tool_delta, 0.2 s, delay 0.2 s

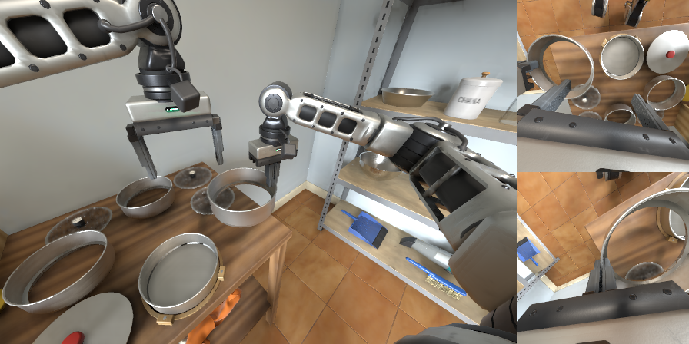R 36 285 377, 0 100 0, -89 0 -46, 2. L -134 173 283, 0 100 0, -91 0 -41, 110. Base. Camera 453, 0 56 83, 100 0 0

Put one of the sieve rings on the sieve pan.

R500501499500500499498 L500501500 B500500560
